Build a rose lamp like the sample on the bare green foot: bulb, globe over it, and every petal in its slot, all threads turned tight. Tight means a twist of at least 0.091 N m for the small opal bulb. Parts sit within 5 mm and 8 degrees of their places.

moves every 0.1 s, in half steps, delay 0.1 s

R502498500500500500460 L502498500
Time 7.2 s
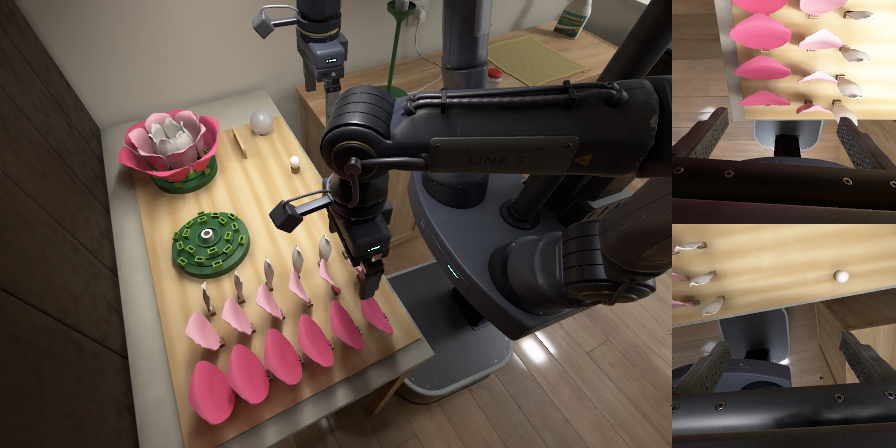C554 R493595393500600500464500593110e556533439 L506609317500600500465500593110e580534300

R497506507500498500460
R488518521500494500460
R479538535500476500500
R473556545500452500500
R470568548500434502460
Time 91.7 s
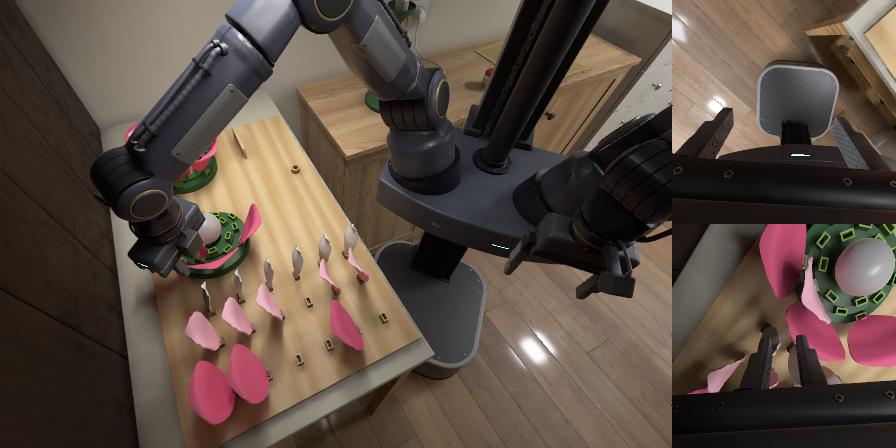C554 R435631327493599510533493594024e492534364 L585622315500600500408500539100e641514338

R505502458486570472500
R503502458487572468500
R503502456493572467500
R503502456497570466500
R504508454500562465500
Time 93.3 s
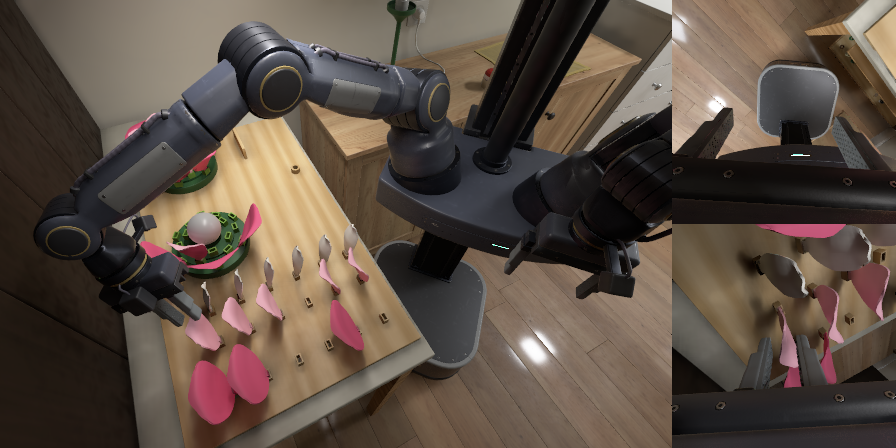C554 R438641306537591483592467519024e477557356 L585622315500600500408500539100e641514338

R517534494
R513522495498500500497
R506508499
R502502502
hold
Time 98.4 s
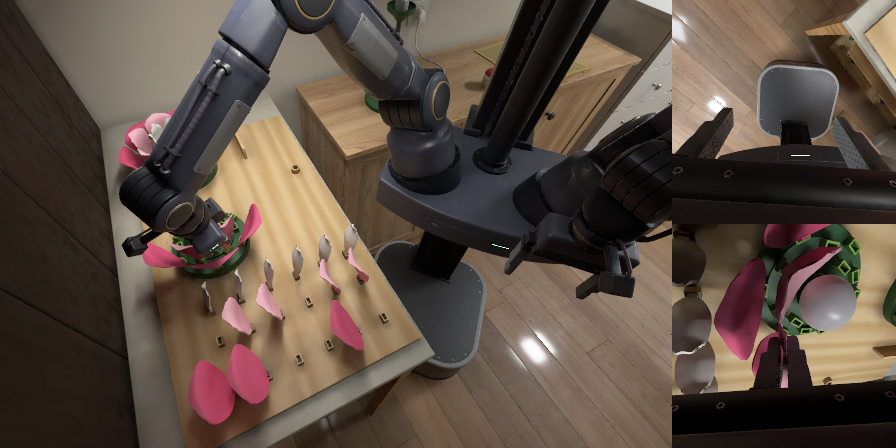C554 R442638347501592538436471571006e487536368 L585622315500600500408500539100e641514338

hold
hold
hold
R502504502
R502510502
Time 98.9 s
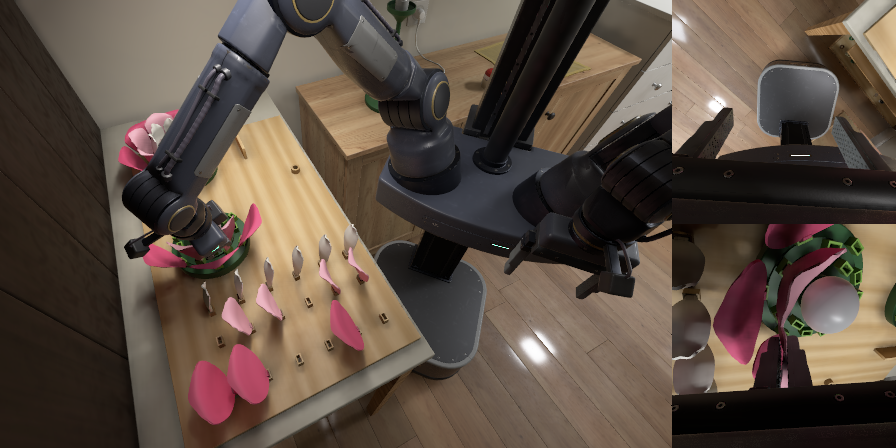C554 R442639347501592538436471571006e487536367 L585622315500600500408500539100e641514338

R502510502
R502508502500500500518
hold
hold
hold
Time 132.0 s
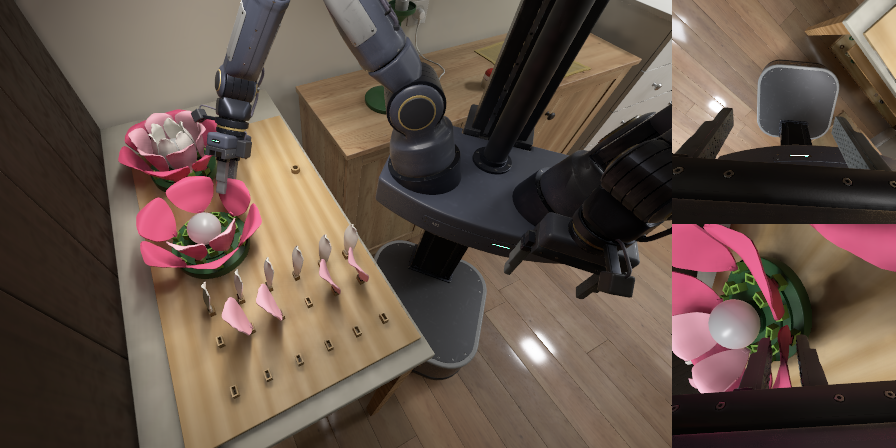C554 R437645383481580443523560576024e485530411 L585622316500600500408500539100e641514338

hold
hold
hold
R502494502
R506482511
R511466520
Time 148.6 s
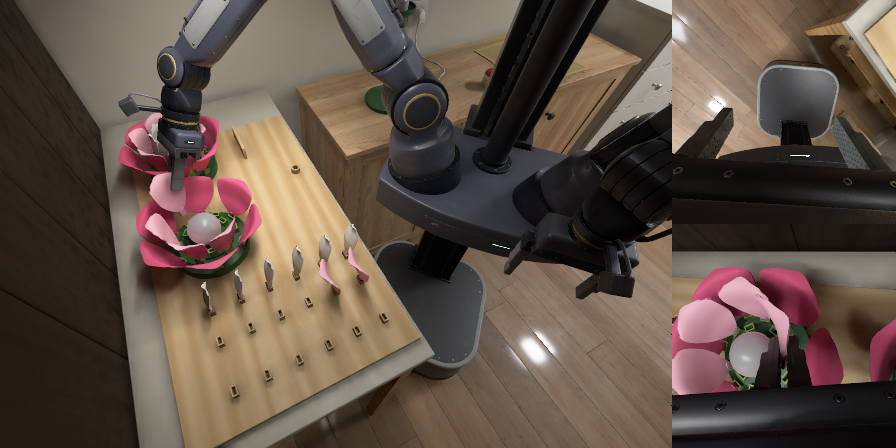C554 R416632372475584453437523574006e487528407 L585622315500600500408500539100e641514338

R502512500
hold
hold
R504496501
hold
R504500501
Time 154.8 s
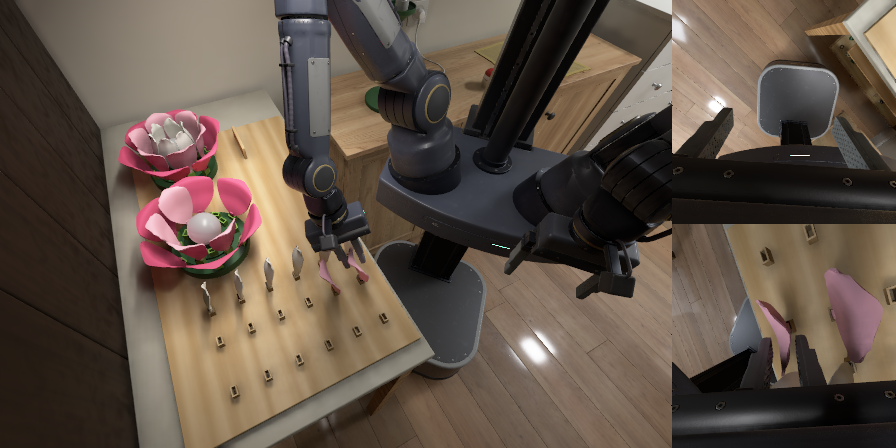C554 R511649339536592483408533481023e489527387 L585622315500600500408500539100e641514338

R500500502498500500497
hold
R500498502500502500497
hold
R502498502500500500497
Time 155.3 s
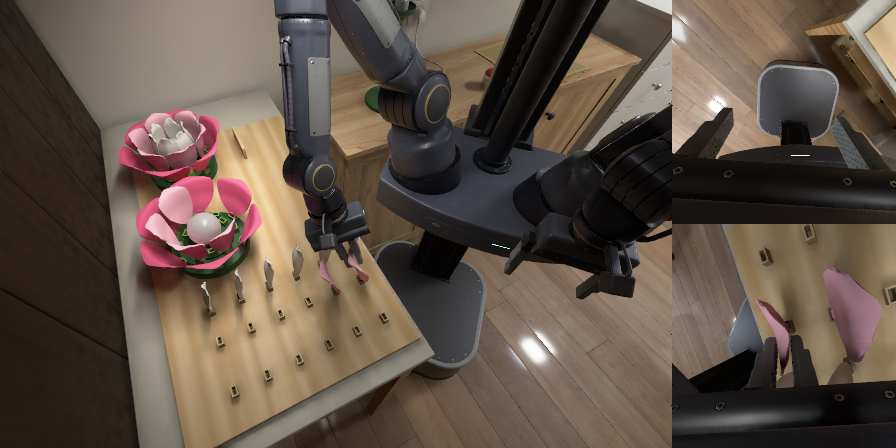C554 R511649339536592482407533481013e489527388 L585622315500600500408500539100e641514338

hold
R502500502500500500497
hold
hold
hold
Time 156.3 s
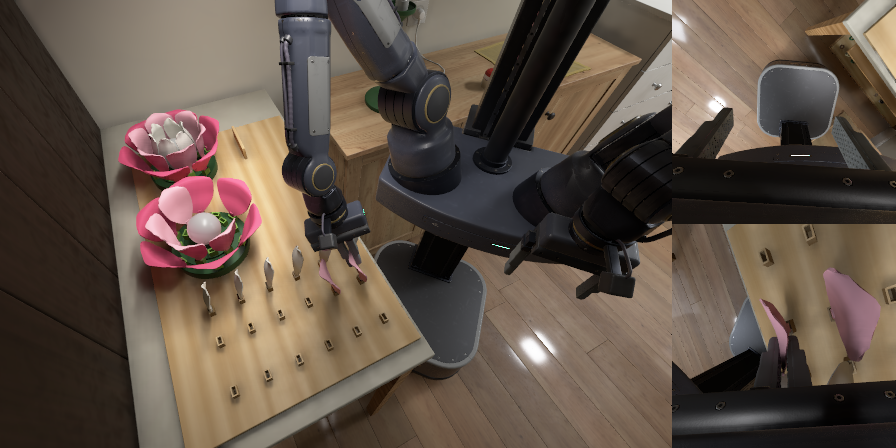C554 R511649339536591482408533481006e489527388 L585622315500600500408500539100e641514338

R498458500
R493438495
R486412493
R474396495502506502500
R458388503507516503500
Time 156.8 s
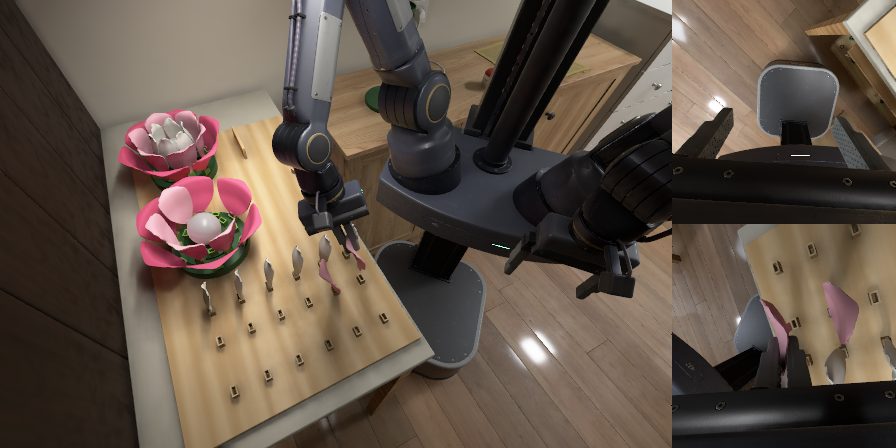C554 R508632338536592482407533482006e498520397 L585622315500600500408500539100e641514338

R438404516511536506500
R417434533516558509500
R406464545519572510500
R403482552517580513500
R405496554513580513500
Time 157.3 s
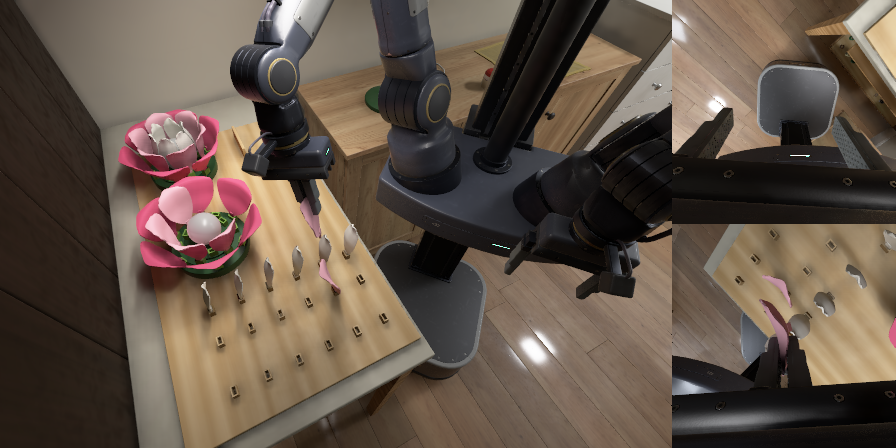C554 R488613345521596481408526530006e511515411 L585622315500600500408500539100e641514338

R408504555509580512500
R408508557506582511500
R410510555503582512500
R408512555499582513500
R408514557493582514500
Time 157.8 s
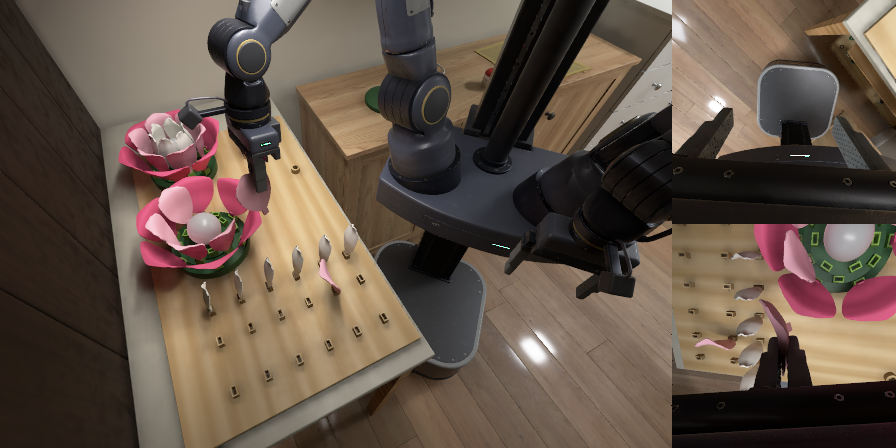C554 R465615358498598481446515583006e515514414 L585622315500600500408500539100e641514338

R410514555488580513500
R410516555487578513500
R414532554484574512500
R423556548484562510500
R446568534489542506500
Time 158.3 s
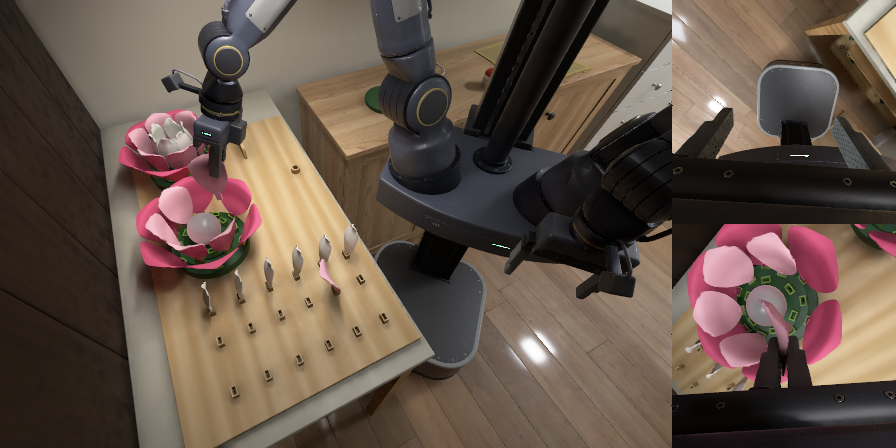C554 R439622374472594481518524595006e511515411 L585622316500600500408500539100e641514338

R475568518495520505500
R498552502
R504534499
R504518501500500500500
R504508501
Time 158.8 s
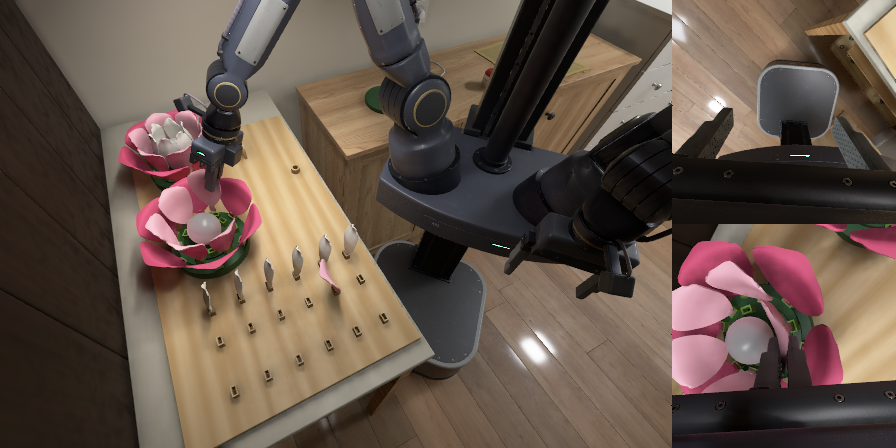C554 R433636377467593482530528591006e499520405 L585622315500600500408500539100e641514338

hold
hold
hold
R502502500
R502506500498500500500
R502508500
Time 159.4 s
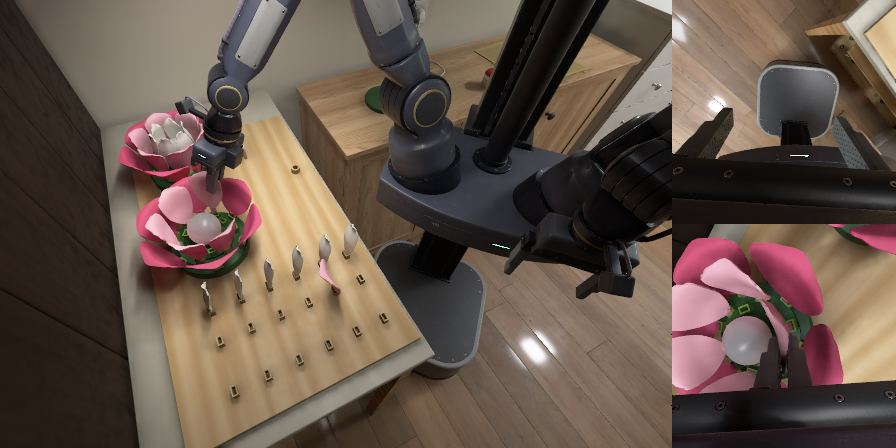C554 R433637376467593482530529591006e498521404 L585622315500600500408500539100e641514338

R502508502
R502508502
R502508502
hold
hold
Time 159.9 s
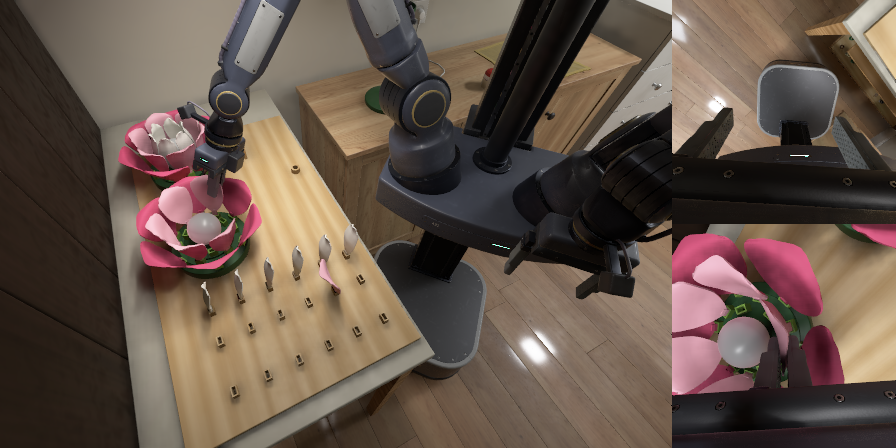C554 R433639376467592481530529591006e496522404 L585622315500600500408500539100e641514338

hold
R502504500
R502508500
R502510502
R502508502500500500518
hold
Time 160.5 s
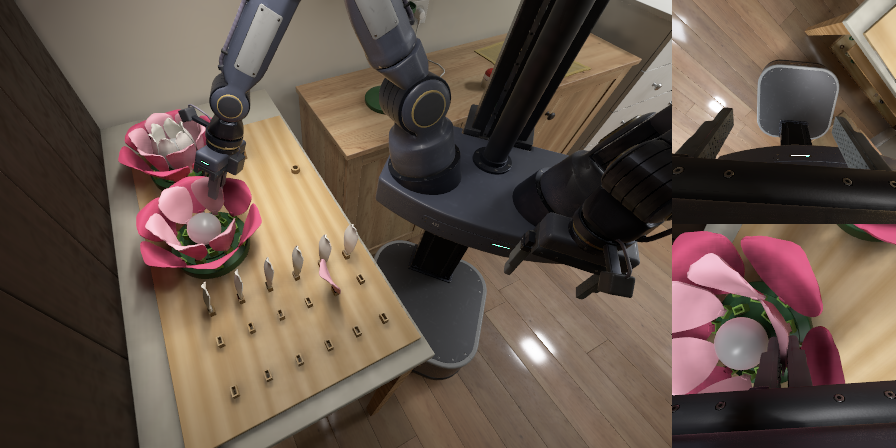C554 R433641376467592481530529591006e494523404 L585622315500600500408500539100e641514338

hold
hold
hold
hold
hold
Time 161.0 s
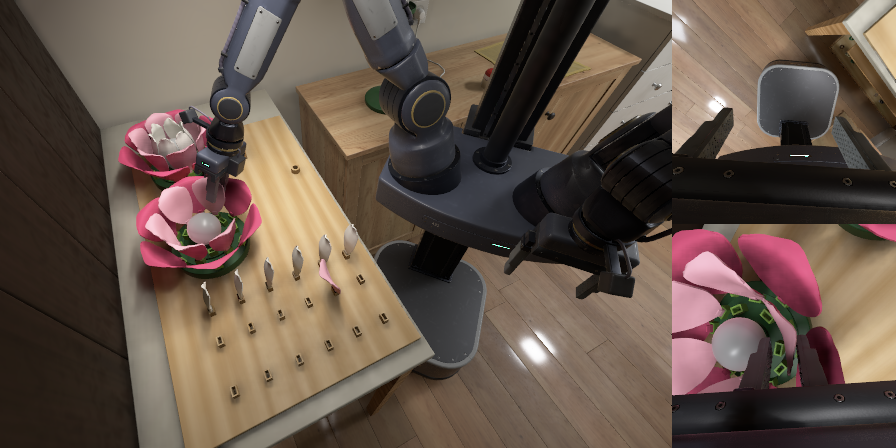C554 R433642376467593481530529591024e494523403 L585622315500600500408500539100e641514338

hold
hold
hold
R504494501
R509480504
R518462506
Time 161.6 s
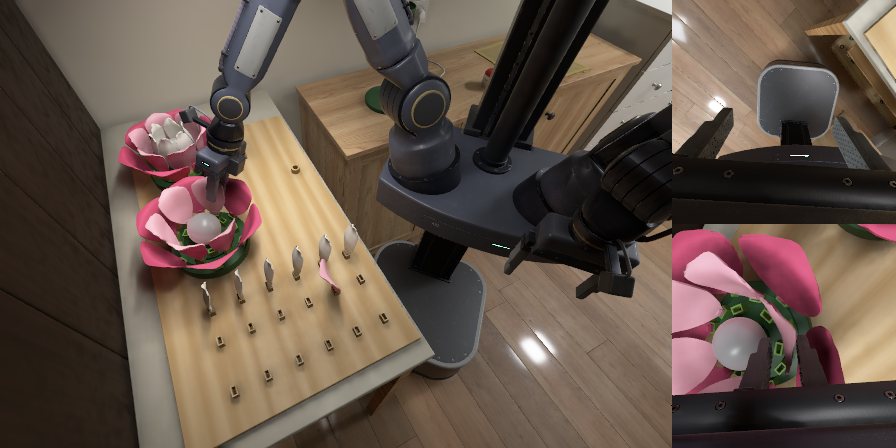C554 R434641376467593481530529591024e494523404 L585622315500600500408500539100e641514338

R533448499500502498500
R550444485498508492500
R572464457493524477500
R590490435487540462500
R600504423489552449500
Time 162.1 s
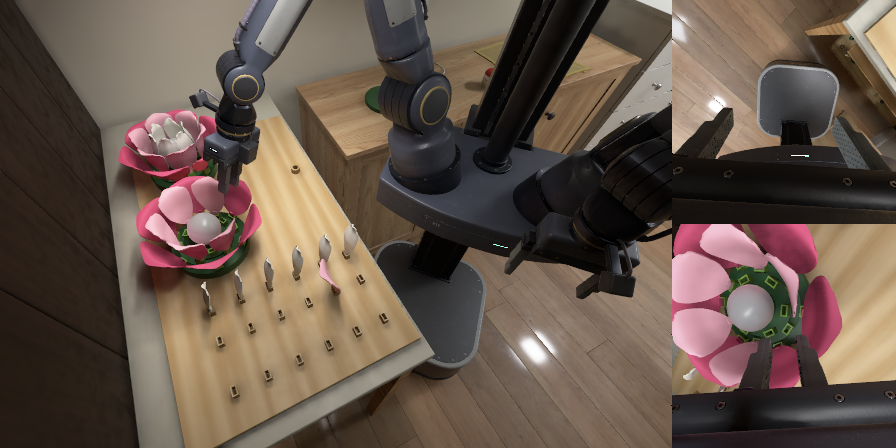C554 R447631371476595481544528585024e506517407 L585622316500600500408500539100e641514338

R596506424492556446500e480508484
R597506421496560444500
R598506425502560444500
R598504423508558445500
R596504425511556446500
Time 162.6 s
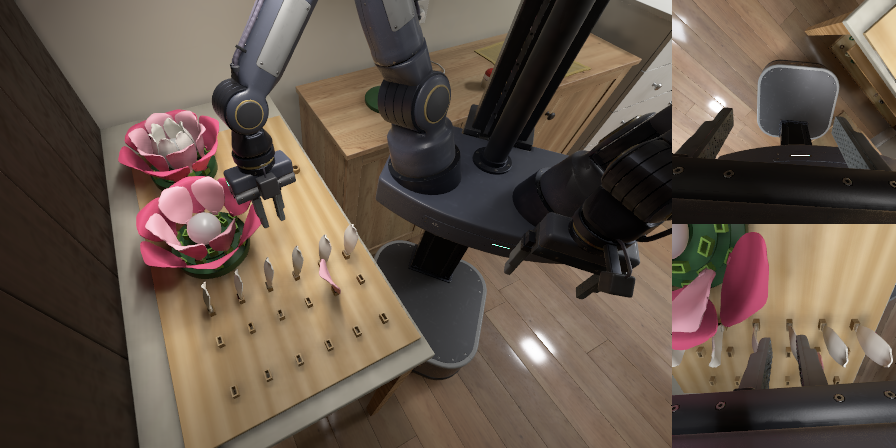C554 R470632352510598482585501553024e502518402 L585622316500600500408500539100e641514338

R590508427511546457500
R582514435510532469500
R556524459505514485500
R531532483
R510522498500502500500
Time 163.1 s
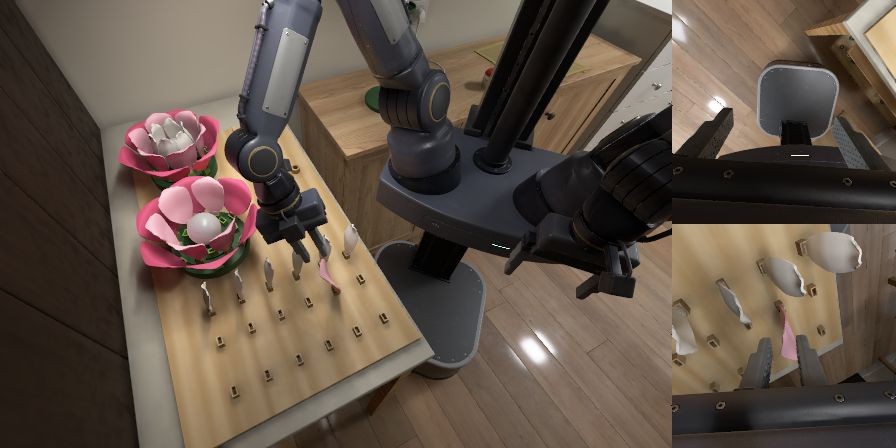C554 R492637334537591483592467519024e495523390 L585622315500600500408500539100e641514338

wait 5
R500500502
hold
hold
hold
R508510498
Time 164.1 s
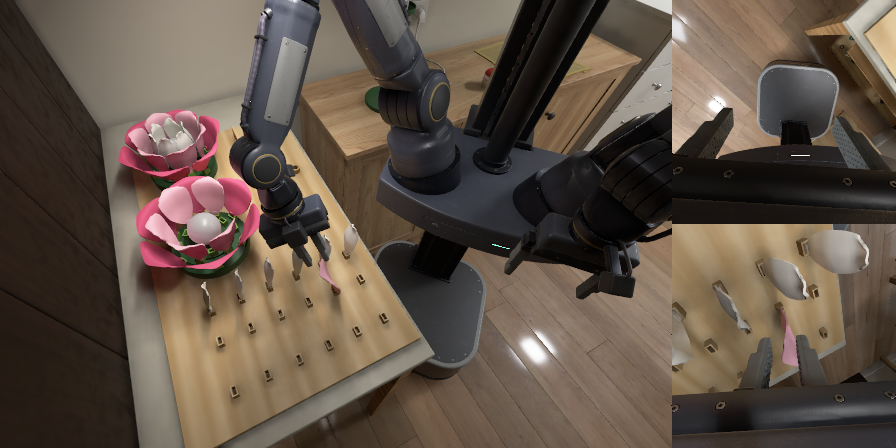C554 R492639334536592482593467519024e494524388 L585622315500600500408500539100e641514338

R515524495
R519536492
R519542494
R515534495
R512522497500500500497
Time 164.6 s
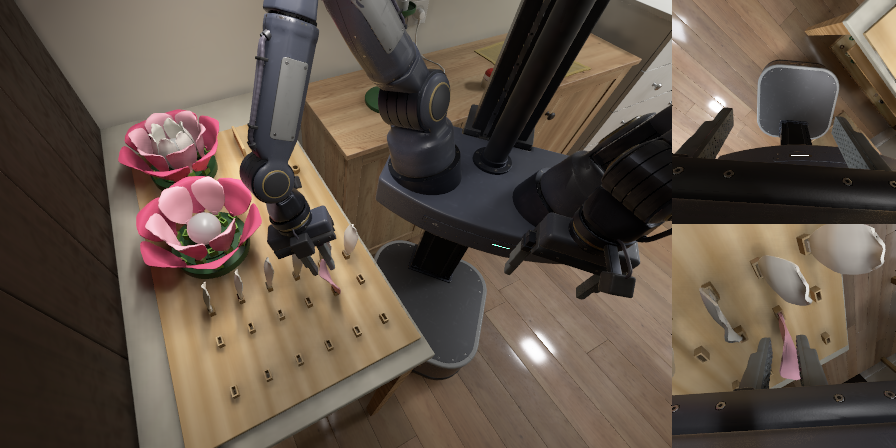C554 R495645333536591482592467519024e491527383 L585622315500600500408500539100e641514338

R508510498
hold
hold
R502498502498500500497
hold
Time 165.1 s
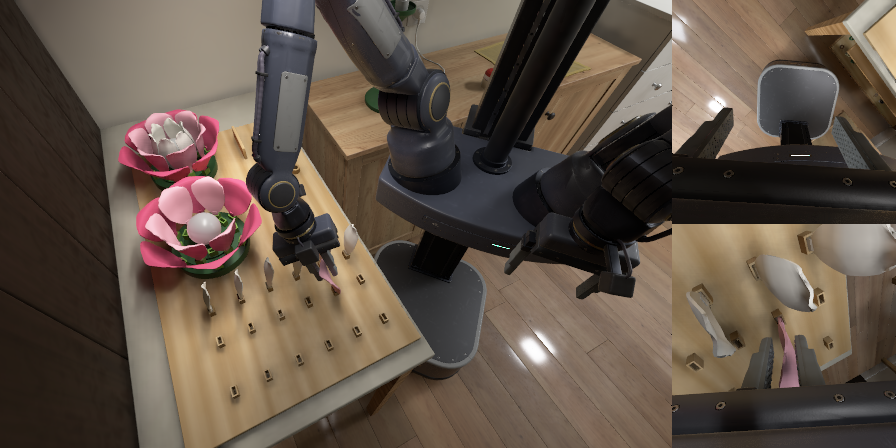C554 R497650332536591483592467518021e489529381 L585622315500600500408500539100e641514338

R500500502500500500497
hold
R502498502500500500497
hold
R502498502500500500497
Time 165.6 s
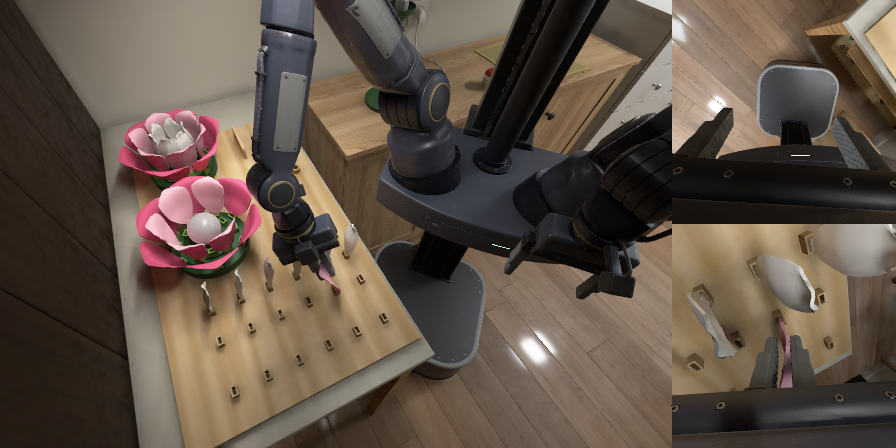C554 R497650332536591482592467519012e489529381 L585622315500600500408500539100e641514338

hold
R500500502500500500497
hold
hold
hold
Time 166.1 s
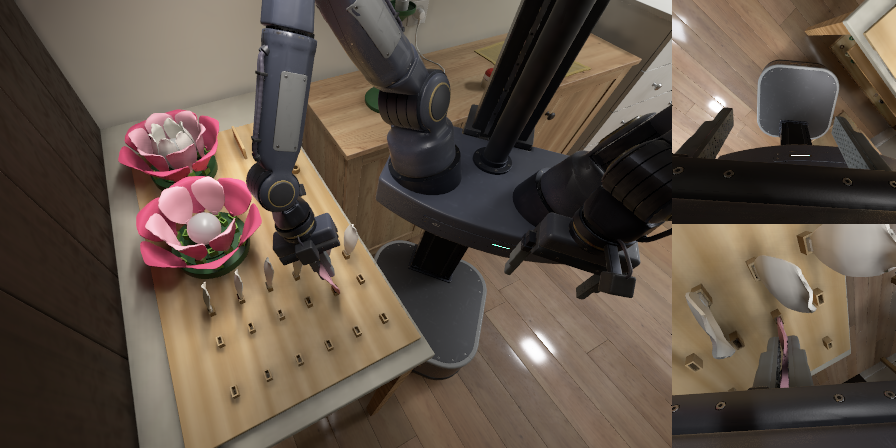C554 R497649332537591482592466519006e489529381 L585622315500600500408500539100e641514338

R500498502
R502486502500500500507
R502474500
R502464502
R500460502500496502500
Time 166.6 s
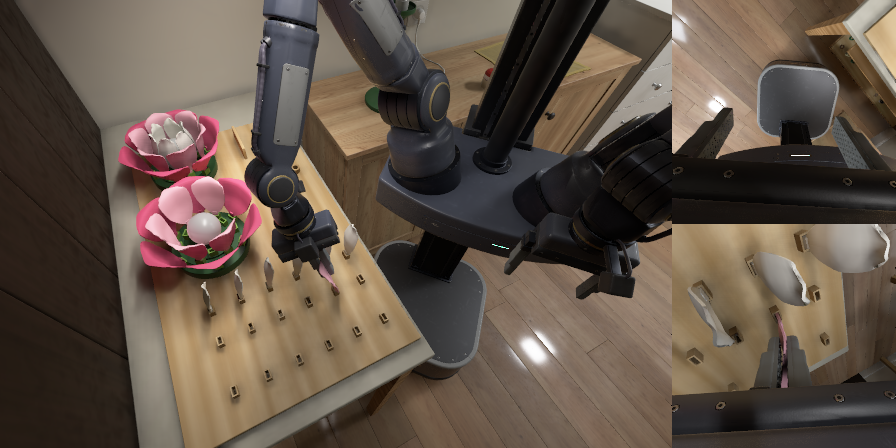C554 R497647332537591482592467519006e491527382 L585622315500600500408500539100e641514338

R498440502496482509500
R495422505491464514500
R490420510488446521500
R485434514487432525500
R477442517488424527500
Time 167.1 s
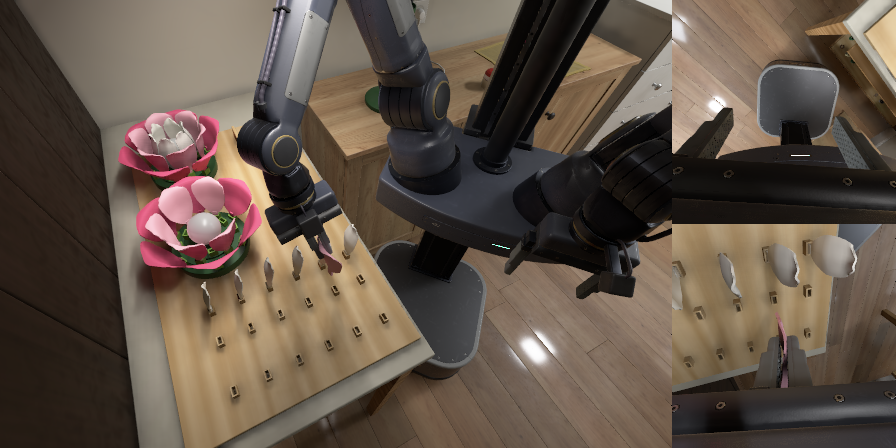C554 R495629333530594486585480548006e499520392 L585622316500600500408500539100e641514338

R474448520492422526500
R467456526493420526500
R459462529495420526500
R456472534499422523500
R452480535502420520500
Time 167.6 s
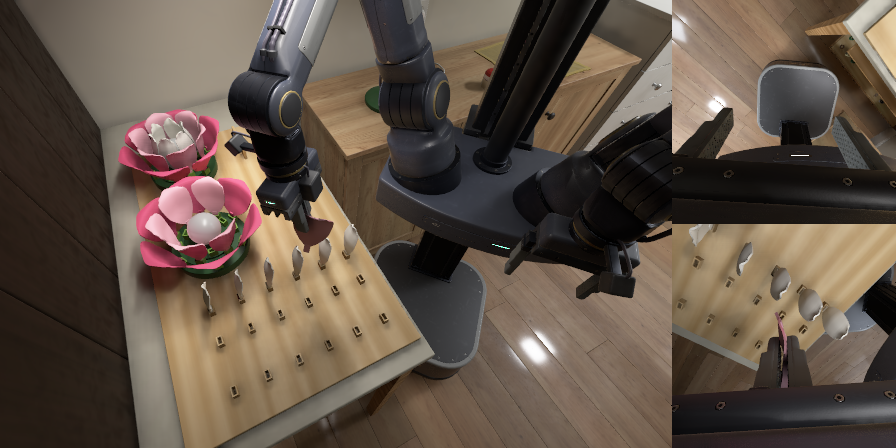C554 R486617340513599495532501595006e506517402 L585622315500600500408500539100e641514338

R451490536504420518500
R451496537506418517500
R451500539508420517500
R449504540512420516500
R449508540516418515500
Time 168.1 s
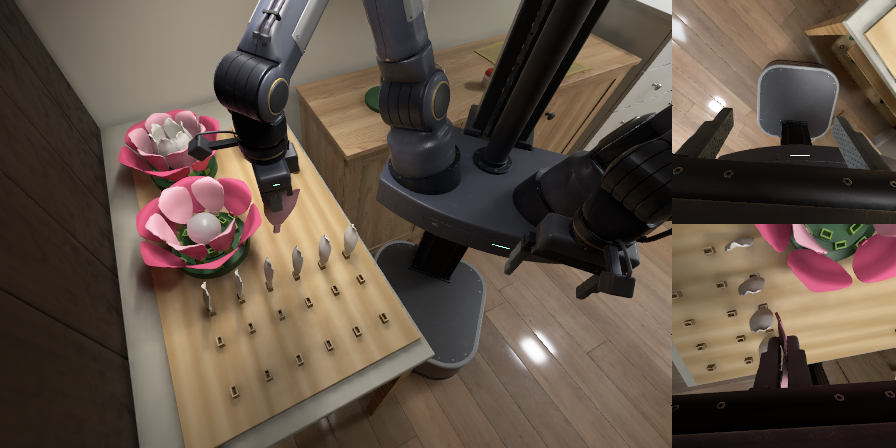C554 R472615349497600504459495591006e507516405 L585622315500600500408500539100e641514338

R451508537517420513500
R451508537519422510500
R451510537523420509500
R451514536525420509500
R451518536526422508500
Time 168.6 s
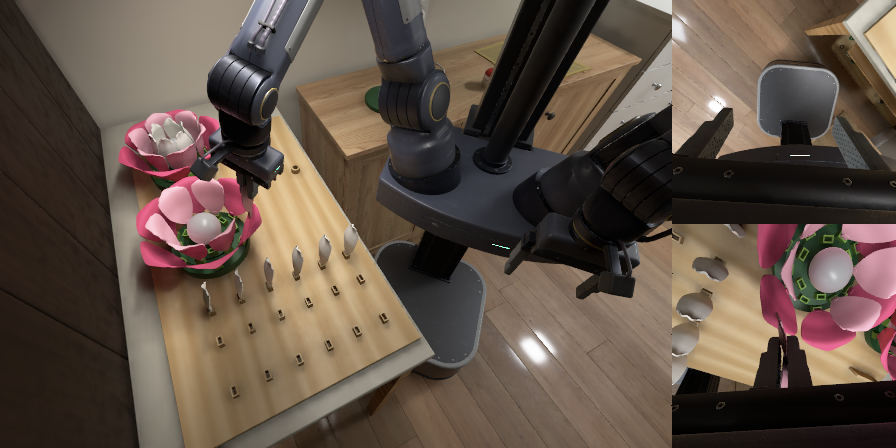C554 R458618359480597513410477537006e506517405 L585622315500600500408500539100e641514338

R448536532528426506500
R450554525528436504500e459518470
R466564514519458502500
R486558503506484501500
R498544500502496502500
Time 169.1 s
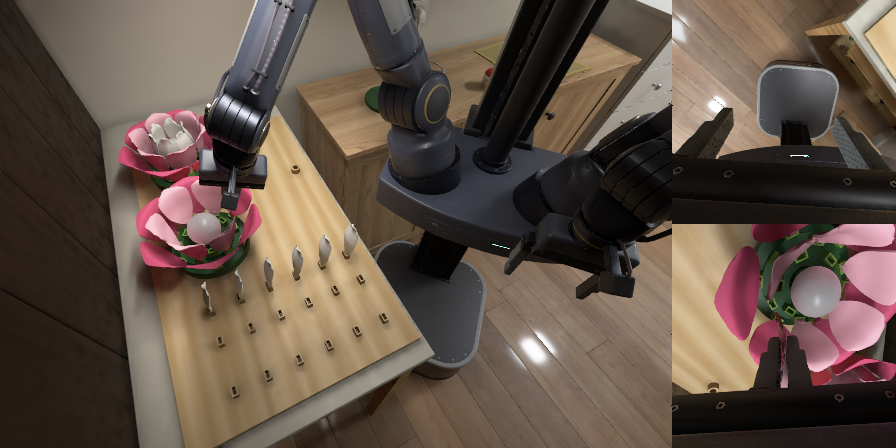C554 R447630365468593520406472482006e498520398 L585622315500600500408500539100e641514338

R502526502
R504510501
hold
R502498500
hold
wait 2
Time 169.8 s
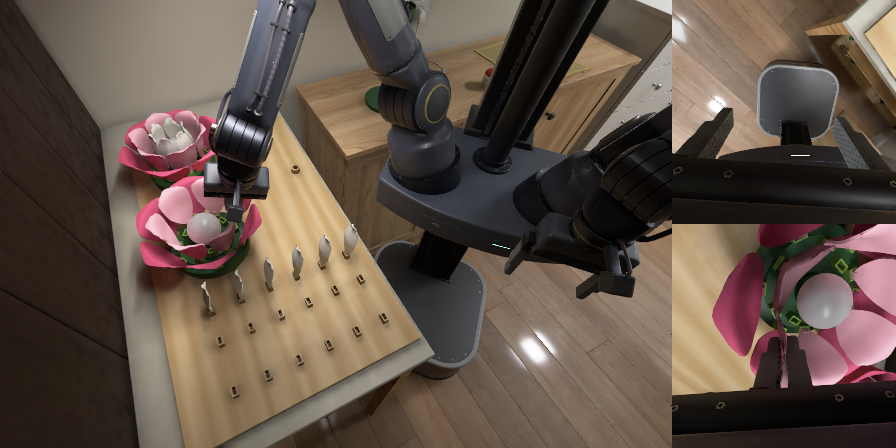C554 R446636365468592520406471480006e495523394 L585622315500600500408500539100e641514338

R500502502
R500506502
R500508502
R502508502
R502510502
R502508502
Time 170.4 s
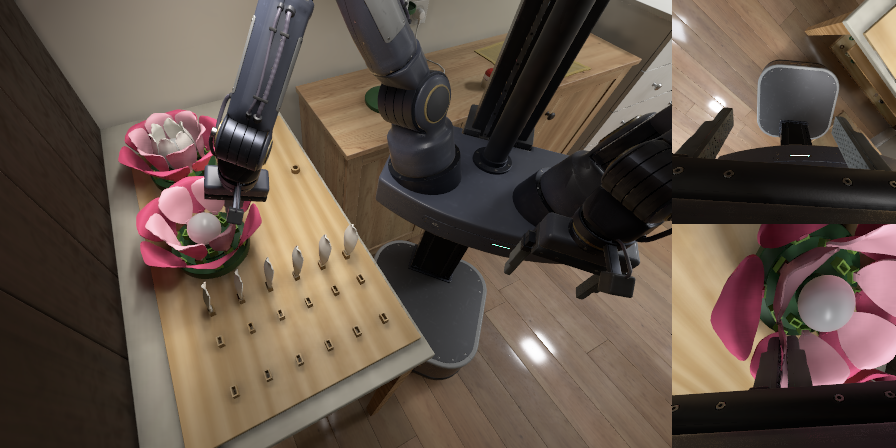C554 R446638365468592520406471480006e493523393 L585622315500600500408500539100e641514338

R502504502
hold
hold
R502504500
R502510500
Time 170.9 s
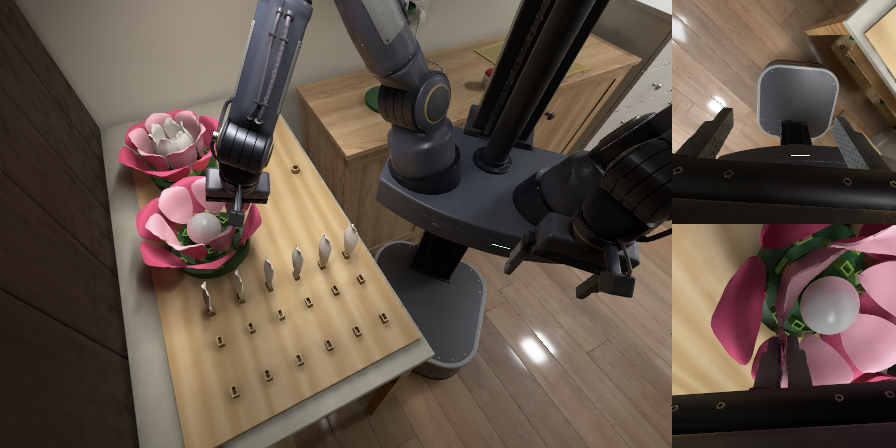C554 R446640365468592520406471480006e493524393 L585622315500600500408500539100e641514338

R500510502
R502506502500500500518
R502504502
hold
hold
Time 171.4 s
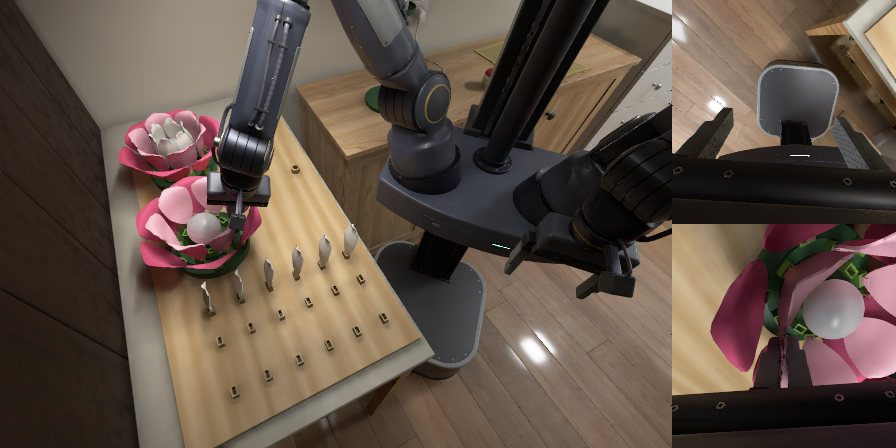C554 R446642365468592520406471480008e492525391 L585622315500600500408500539100e641514338

hold
hold
hold
hold
hold
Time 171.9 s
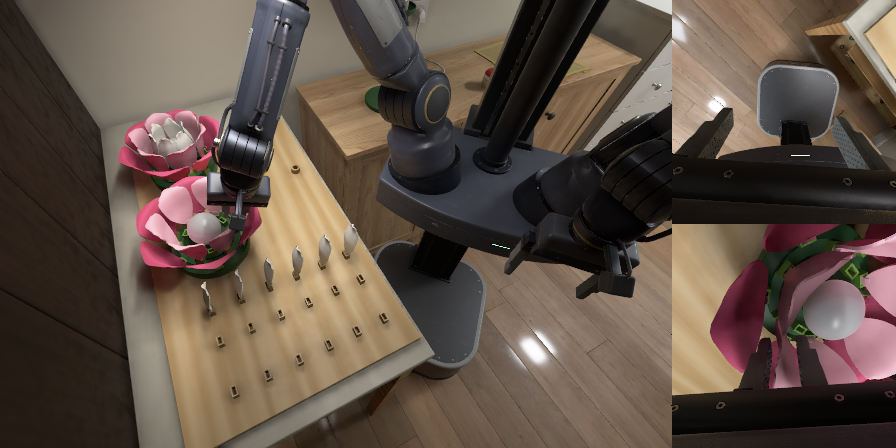C554 R446642365468592520406471480024e491525391 L585622315500600500408500539100e641514338

hold
R502494502
R508480498
R515464493
R528448486
R542438476497496497500
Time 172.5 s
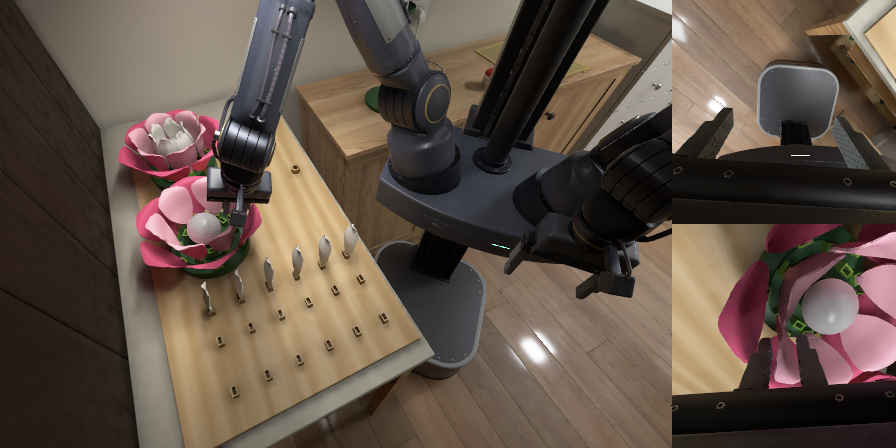C554 R448637363468592520406471480024e494523393 L585622315500600500408500539100e641514338

R569454460491486488500
R594478444485476481500
R609492435481468478500
R607496435479468478500
R596502442482474482500
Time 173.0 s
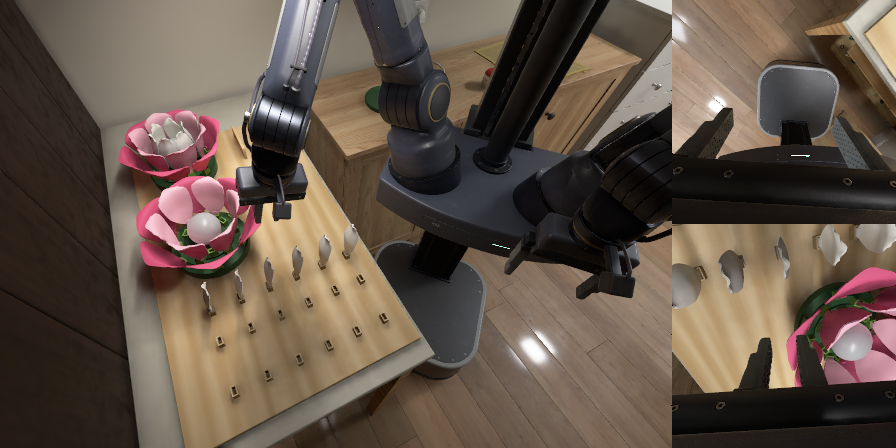C554 R467629352477597507408480468024e502518400 L585622315500600500408500539100e641514338

R577510452487480487500
R545522472492488492500
R514530489
R500522500
R500508502
